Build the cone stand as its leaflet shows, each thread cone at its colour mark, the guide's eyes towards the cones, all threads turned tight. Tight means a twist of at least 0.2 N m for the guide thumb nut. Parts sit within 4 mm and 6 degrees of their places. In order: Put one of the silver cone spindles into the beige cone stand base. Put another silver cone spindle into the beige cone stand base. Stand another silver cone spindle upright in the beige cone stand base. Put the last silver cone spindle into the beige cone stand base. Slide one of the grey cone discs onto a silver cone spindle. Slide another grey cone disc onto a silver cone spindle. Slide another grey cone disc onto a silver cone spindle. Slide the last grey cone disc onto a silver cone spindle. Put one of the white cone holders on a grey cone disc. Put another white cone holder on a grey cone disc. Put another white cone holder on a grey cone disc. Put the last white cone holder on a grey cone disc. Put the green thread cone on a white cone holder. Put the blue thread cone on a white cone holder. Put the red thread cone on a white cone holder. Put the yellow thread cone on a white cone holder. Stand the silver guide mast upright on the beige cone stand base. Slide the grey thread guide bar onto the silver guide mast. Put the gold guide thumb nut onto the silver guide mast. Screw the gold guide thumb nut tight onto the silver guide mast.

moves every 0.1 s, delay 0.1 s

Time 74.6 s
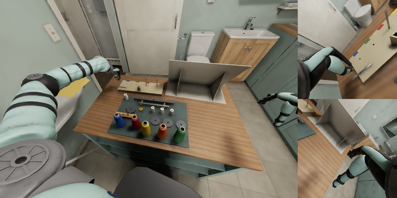C548 R605580303500600500521500598081t513490603i518589604m503590605e626524211 L437610404500600500475500403000t513469604i514453605m505465561e402552315

L515491494m500499501
L516493494m500499501
L516494495
L515494495
L509494496
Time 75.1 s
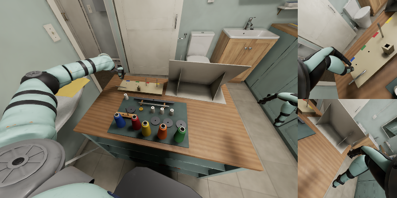C548 R605580303500600500521500598081t513490603i518589604m503590605e626524211 L445607402500600500475500403000t513469604i514453605m505463562e403550316

L503493498
L500492499
L499492499
L500492499
L500493499
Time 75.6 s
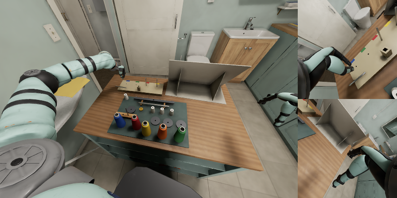C548 R605580303500600500521500598081t513490603i518589604m503590605e627524211 L446604402500600500475500403000t513469604i514453605m505463562e403548316

L500494499
L500495498
hold
hold
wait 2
L489501502501501500500t500504500i499496500
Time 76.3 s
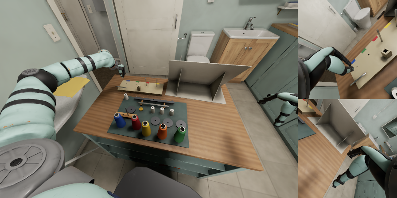C548 R605580303500600500521500598081t513490603i518589604m503590605e626524211 L446603402500600500475500403000t513469604i514453605m505463562e403548316

L478505505t500506500i499494500
L469514507500501499500
L463524509500501500500
L466529509500501500500
L472530507500501500500
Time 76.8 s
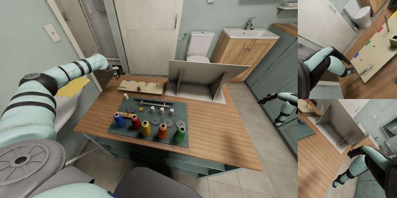C548 R605580303500600500521500598081t513490603i518589604m503590605e627524211 L431611406500600500473500404007t513475604i513447605m505463562e402555315

L482528503
L491524500
L497517499
L500509499
L500503499
